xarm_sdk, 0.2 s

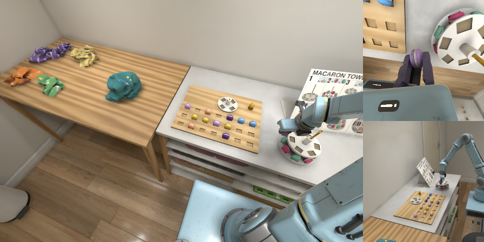R 494 -109 140, 18 7 -98, 36 -93 0, 24. Base. Camera 8 209 712, 54 20 -82, 34 -94 0
arm.set_servo_cartesian([493.6, -109.0, 139.9, 179.8, -11.0, 20.9])
arm.set_gripper_position(279)
base.move(0.0, 0.0, 0.0)

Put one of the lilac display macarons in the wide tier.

arm.set_servo_cartesian([501.2, -142.7, 148.8, 179.6, -13.5, 5.5])
arm.set_gripper_position(212)
base.move(0.0, -0.2, 0.0)
